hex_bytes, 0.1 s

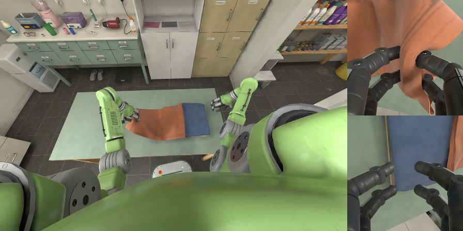R 297 716 425, -44 90 -2, -90 -44 -3, 24, tips 18 -20 146, 18 20 146, -18 20 147, -18 -20 146. L -253 693 331, 24 97 1, -97 24 -2, 2, tips 18 9 146, 18 -9 145, -18 -6 145, -18 12 146. Base. Head -12 63. Camera 871, 0 89 45, 100 0 0

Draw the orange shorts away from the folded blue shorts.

800800800800800800CF88008008008008008008008008008008008008018757D9800800800FFF800800800800800800800800800800800800800800800800800
